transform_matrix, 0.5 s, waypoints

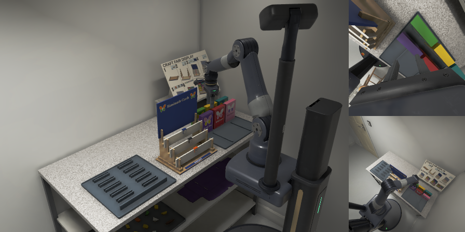R 525 -164 1007, 0 1 -100, 87 -49 -1, 46. Base. Camera -543 1163 1821, 64 -62 -46, -70 -71 -2
matrix: 0.492 0.871 -0.004 0.525 0.871 -0.492 0.007 -0.164 0.004 -0.007 -1.000 1.007; gripper: 0.046
base: 0.000 0.000 0.000

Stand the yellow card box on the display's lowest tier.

matrix: 0.008 1.000 -0.002 0.610 1.000 -0.008 0.005 -0.275 0.005 -0.002 -1.000 0.960
